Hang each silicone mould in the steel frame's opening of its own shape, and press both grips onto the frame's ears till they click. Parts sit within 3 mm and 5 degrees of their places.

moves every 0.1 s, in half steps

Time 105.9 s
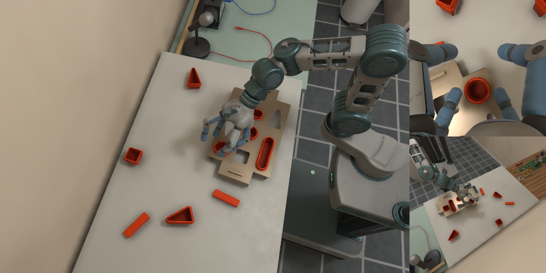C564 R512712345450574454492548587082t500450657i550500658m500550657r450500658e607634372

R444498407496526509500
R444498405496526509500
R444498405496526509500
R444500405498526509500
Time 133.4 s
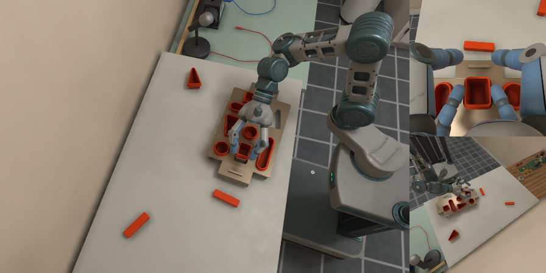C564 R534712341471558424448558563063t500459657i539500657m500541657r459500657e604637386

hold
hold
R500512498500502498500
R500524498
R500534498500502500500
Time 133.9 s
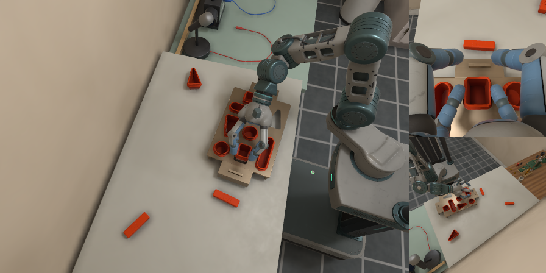C564 R534715341471558424449558564063t500459657i539500657m500541657r459500657e603638386

R500536500
R500532500
R500522500
R500514500
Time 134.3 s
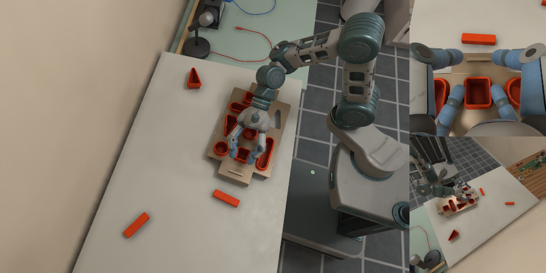C564 R534721341470558424449558564063t500459657i539500657m500541657r459500657e600639387

R500510500
hold
hold
hold
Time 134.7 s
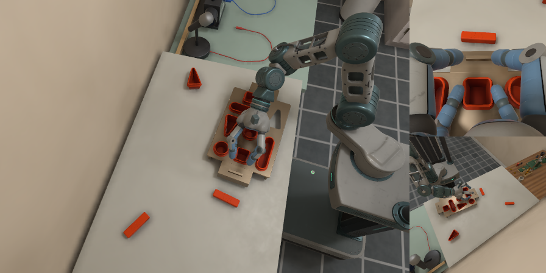C564 R534722341470558424449558564064t500459657i539500657m500542657r458500657e599640388

hold
hold
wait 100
R500496498
R500490498t500499500i502500500m500498499r502500499
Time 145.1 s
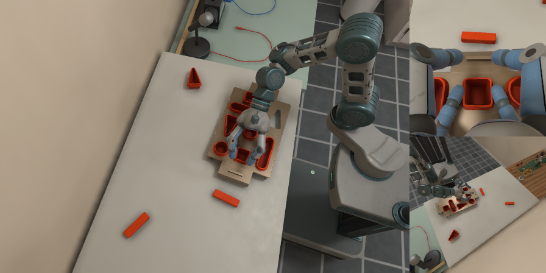C564 R534722340470558424449558564064t500459657i539500657m500543658r457500658e599640387

R498480498t500495501i506500501m500502500r498500500
R495470503500502502500t500491501i510500501m500506500r494500500
R485462517501508506500t500492500i509500500m500506500r494500500
R472458534504514511500t500495500i506500500m500505500r495500500
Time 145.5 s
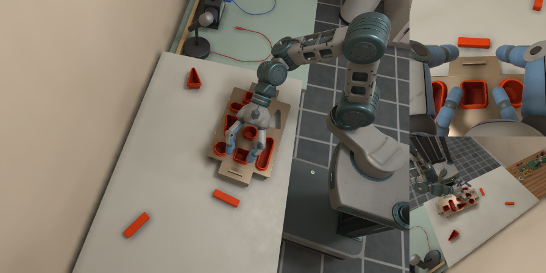C564 R531715343466558426450556566079t500451657i549500657m500549658r451500658e603638386

R460464551509522514500
R449474562512526518500m500501500r499500500
R446484564514528520500
R448490566516530519500
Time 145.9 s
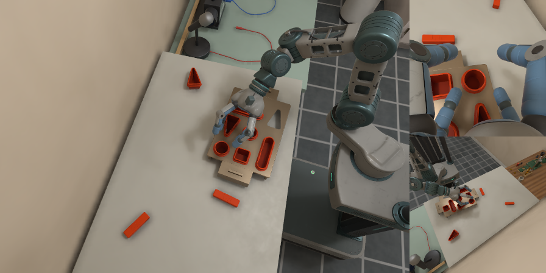C564 R520710356446558439458543579081t500450658i550500657m500550658r449500658e608636385

R453492561518530519500
R457492560520530516500
R459494558521530514500
R460494555521530512500
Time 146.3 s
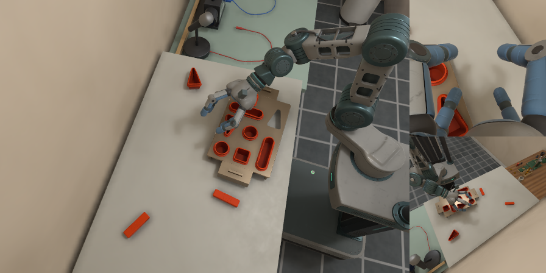C564 R510709369428558461472527592081t500450658i550500657m500550658r449500658e612634381

R462494553522530510500
R464494552524530507500
R465496550524530507500e505496473
R467496548526530505500e498496472
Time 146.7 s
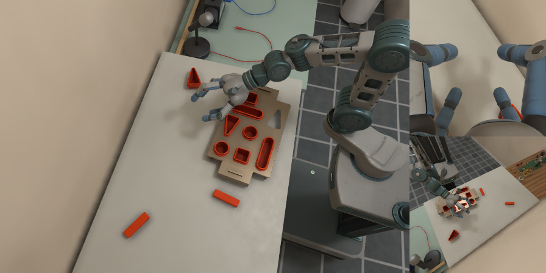C564 R502708381419558487491511599081t500450658i550500657m500550658r449500658e614634376

R471494547525530503500
R472494545527532501500
R474496542526532497500
R474496540525530495500
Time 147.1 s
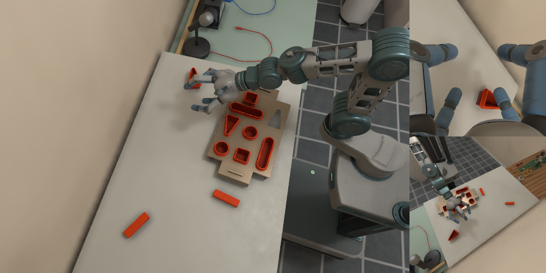C564 R496706391420558515513493599081t500450658i550500657m500550658r449500658e611633369

R476496542525530493500
R478496539525530493500
R479498537523532491500
R481498537522532487500
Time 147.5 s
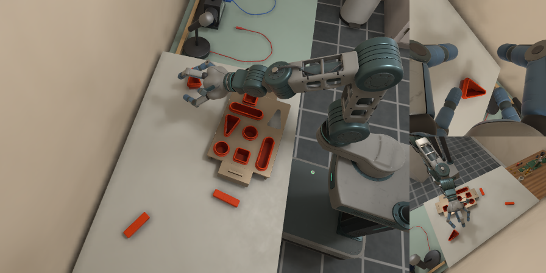C564 R491705401429558540532475591081t500450658i550500657m500550658r449500658e601634362

R483498536521530485500
R485498536521530483500
R485498536519530484500
R487500533517530482500
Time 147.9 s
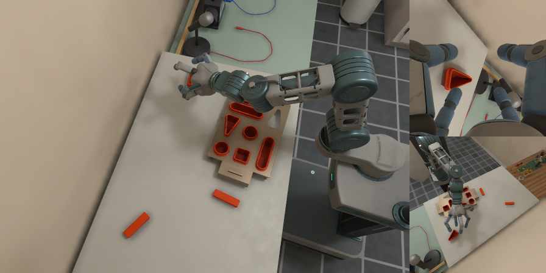C564 R488705409446558562546459579081t500450658i550500657m500550658r449500658e587638356

R489504535516530480500
R491508535514530479500
R494518530510526481500
R497528523509522484500
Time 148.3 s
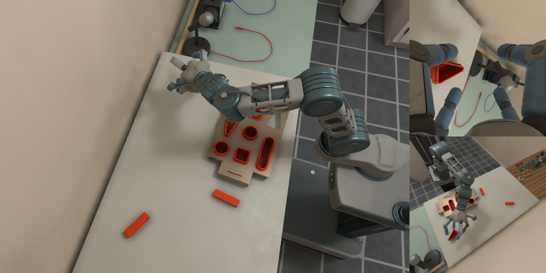C564 R487707417468558575554446565081t500450658i550500657m500550658r449500658e571647352

R499532515506514489500
R497532505503508495500
R501518504
hold
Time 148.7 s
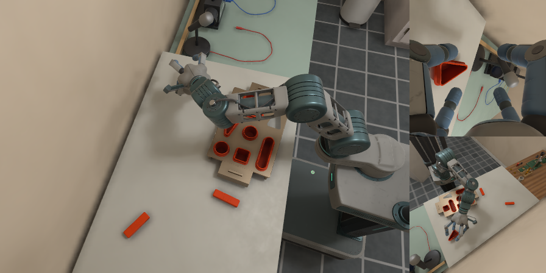C564 R487712418474557578555443560081t500450658i550500657m500550658r449500658e564653351

hold
hold
R505506513t500496500i504500500m500504500r496500500
R510510527500500498500
R511512534
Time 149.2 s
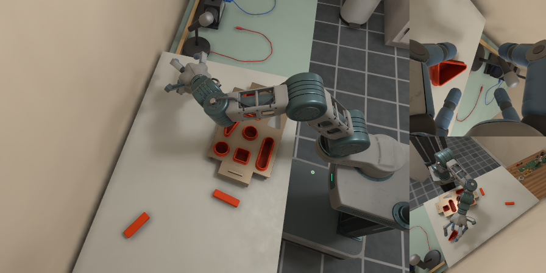C564 R488713421475557578555442560087t500447658i552500657m500553658r447500658e564653353

R511512532
R510518531500498500500
R510526531
R509534523
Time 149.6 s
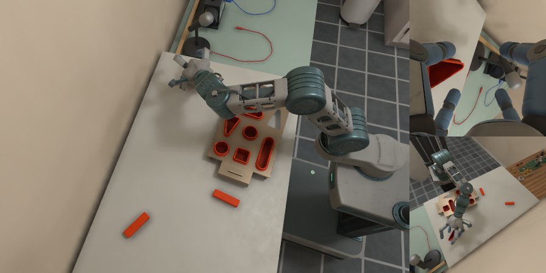C564 R490717428475557578555442561089t500446658i554500657m500554658r446500658e564653357

R505536513
R502530508
R501522504
R500514500
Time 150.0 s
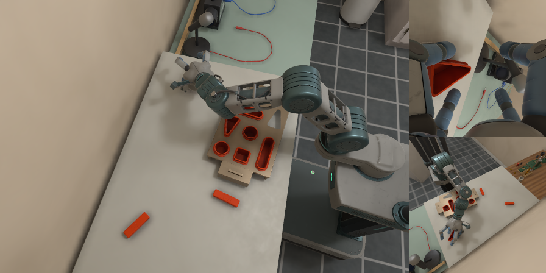C564 R491724430474557578555442561089t500446658i554500657m500554658r446500658e563655359

R500510498
hold
hold
hold
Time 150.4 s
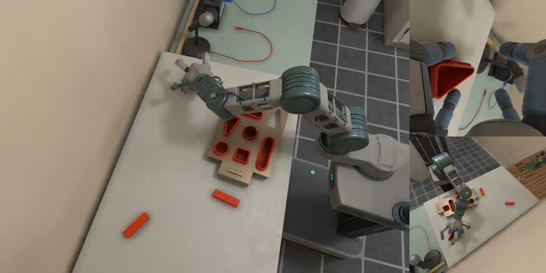C564 R491725430474557578554442561089t500446658i554500657m500554658r446500658e562655359

R502502498t500512500i488500500m500488500r512500500
R503506495
R503508493t500507500i493500500m500493500r507500500
R501506496t500503499i495500499m500495499r505500499
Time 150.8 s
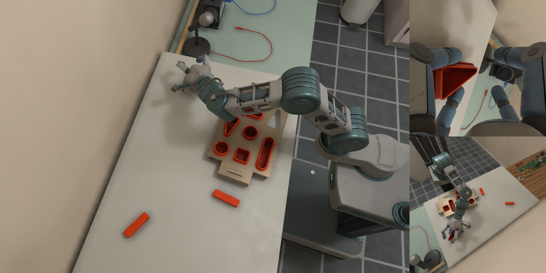C564 R491726429474557578555442561069t500456658i544500658m500544658r456500658e562655358

R502504498t500503499i495500499m500495499r505500499
hold
R500500500500488500500
R500500500500476500500t500503500i498500500m500498500
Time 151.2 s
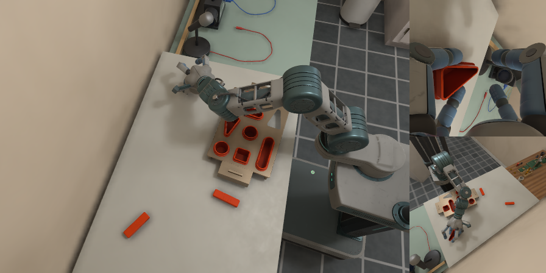C564 R491726428470557576551442564062t500458657i539500657m500540657r458500657e563654358

R500500502500470500500r503500500
R500500500500472500500m500498500
R500500500500482500500t500502500i498500500r504500500
Ri499500500r503500500
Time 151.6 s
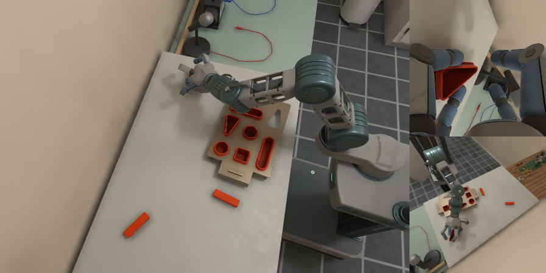C564 R491726428458557571540442571058t500461657i538500657m500538657r461500657e570649362

hold
Rr501500500
Ri501500500m500501500
R498498502
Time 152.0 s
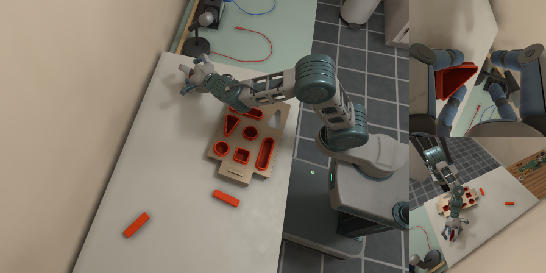C564 R491726428458557571540442571058t500461657i538500657m500538657r461500657e570648362

R499496504t500499500i499500500m500499500r501500500
R499494506500506500500t500497500i502500500m500502500r498500500
R501496504500518500500t500495500i504500500m500504500r495500500
R500500500500528500500t500494500i508500500m500508500r492500500
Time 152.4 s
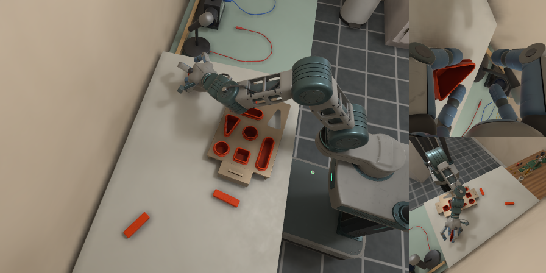C564 R491725429464557574546442567064t500457657i540500657m500541657r458500657e568650362

R500500498500530500500t500495500
R502500500500524500500i505500500m500505500
hold
Ri502500501
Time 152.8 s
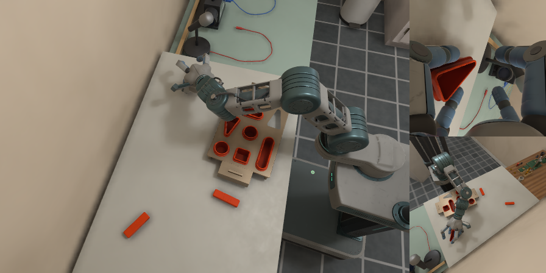C564 R491725429474557578554442561074t500453657i546500657m500546657r453500657e563655358

Rm500501501
hold
Rt500505500i494500500m500495500r506500500
R500504498500494500500t500511500i488500500m500488500r512500500
R501506496500486500500t500511500i488500500m500488500r512500500
R503506495500486500500t500511500i489500500m500489500r511500500
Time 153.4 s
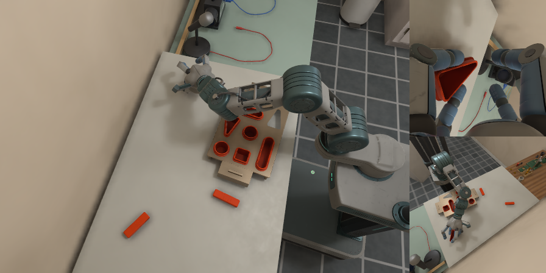C564 R491726429471557577552442563056t500462657i538500658m500538658r462500658e564653359

R501504496500490500500t500501500i496500499m500497499r504500499
R499504496500494500500t500500499
R500506498
R502506498
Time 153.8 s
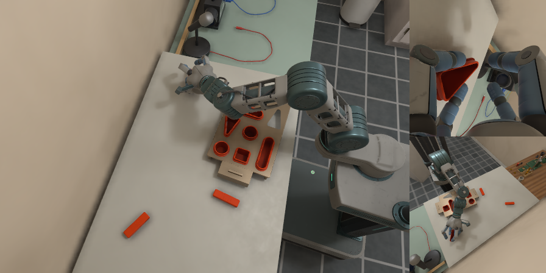C564 R491727429467557575549442565051t500464657i534500657m500535657r464500657e566652360

hold
R502500498
R500494498
R502480498t500501500i499500500m500498500r503500499
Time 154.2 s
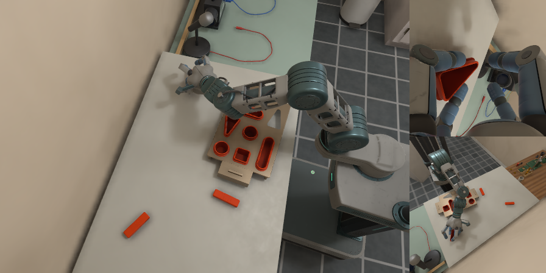C564 R492726428467557575549442565052t500464657i534500657m500535657r464500657e566652359

R504466497t500502500
R513450493500504500500
R523440485500508500500t500502500i499500500
R545438470500514500500t500502500
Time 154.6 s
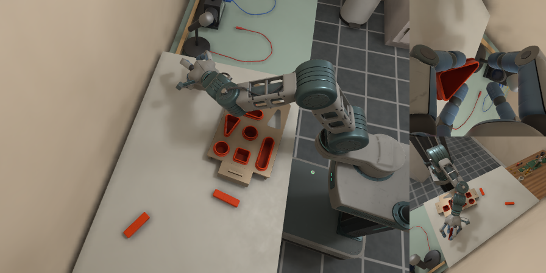C564 R494717427469557576550442564050t500464657i533500657m500533657r465500657e571647357

R565446458500520500500i499500500m500499500r503500500
R579464449500524500500
R585480446500526500500
R589492445500528498500t500503499i499500500m500499500r504500499
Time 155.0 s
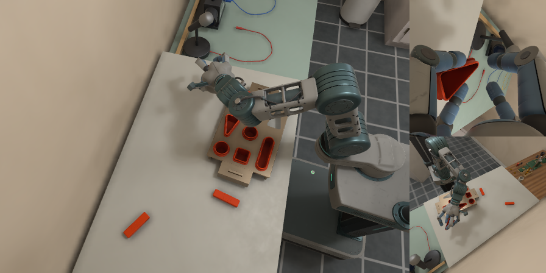C564 R510708417480557580560442556049t500465657i532500657m500532657r465500657e579641349

R589498445500530498500
R588500443500530498500
R588500443500530500500
R591500444500528500500
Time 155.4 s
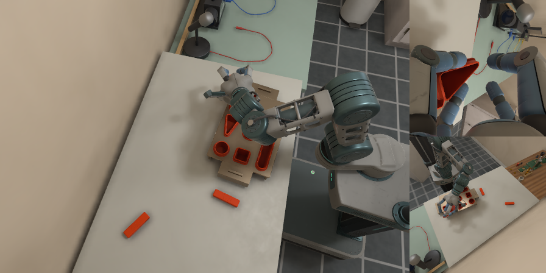C564 R529708405497557582570443543047t500465657i531500657m500532656r465500657e585638341

R589502445500528498500
R589502445500530498500e519494474
R588502443500530498500e519494476
R589502445500530498500
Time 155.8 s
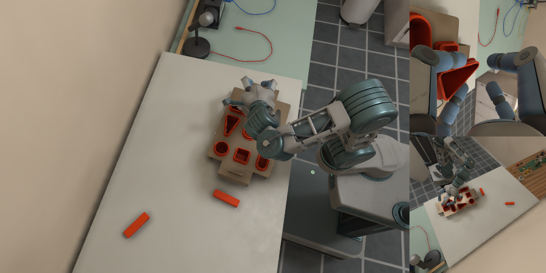C564 R549708394513558581577443529047t500465657i531500657m500532656r466500657e590636335

R587506445500528498500
R576512452500524498500
R562516463500520498500
R542518475500516498500
